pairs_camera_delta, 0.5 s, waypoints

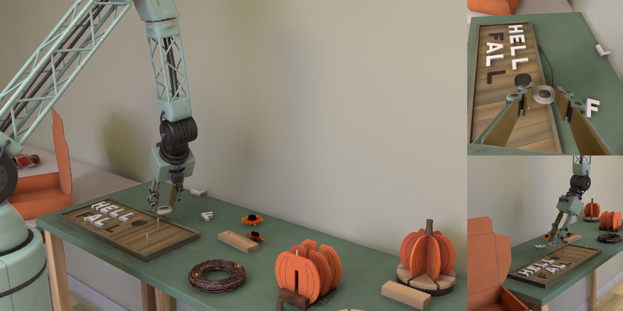R -233 157 1862, -22 68 70, 89 -16 43, 53. Camera 760, -3 -96 -28

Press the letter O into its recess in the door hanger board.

position x=-84 y=+26 z=+18 rotation rx=+0.3 ry=-18.6 rz=-4.1 grip=-10
